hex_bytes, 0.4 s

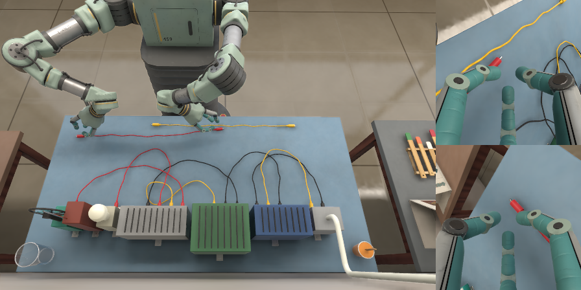R -567 933 528, -69 72 -9, 72 69 9, 24, tips 0 -20 147, 17 10 147, -17 10 146. L -13 930 557, 69 72 4, 72 -69 4, 23, tips 0 19 147, 17 -10 146, -17 -10 146. Base. Camera 1007, 1 90 44, 100 -1 0

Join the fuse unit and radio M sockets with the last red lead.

813870A0F94788A87AD468008008008008008008008008008297389C26BB887777D5A800800800800800800800800800800800800
